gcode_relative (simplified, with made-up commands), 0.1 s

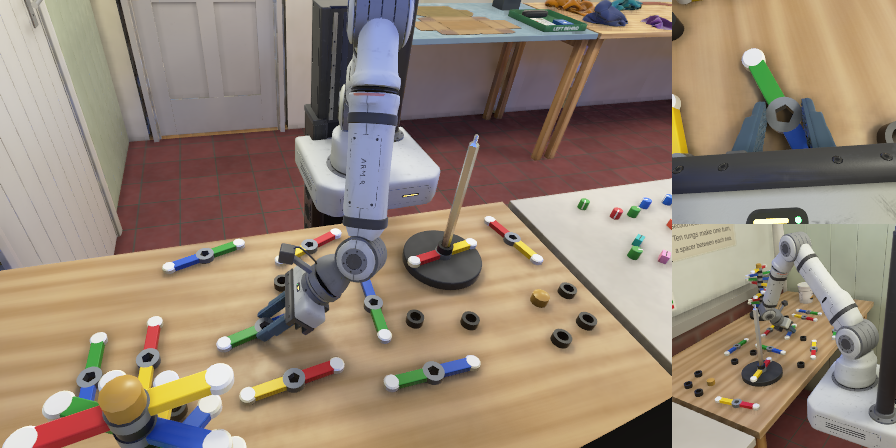R 501 -326 902, -14 -69 -71, -98 20 0, 35. Base. Camera 983 -379 1522, -73 26 -63, 30 95 5

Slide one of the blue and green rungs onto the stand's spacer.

G91 G1 X-0.9 Y1.6 Z7.0 A0.0 B0.0 C0.2 S32.3
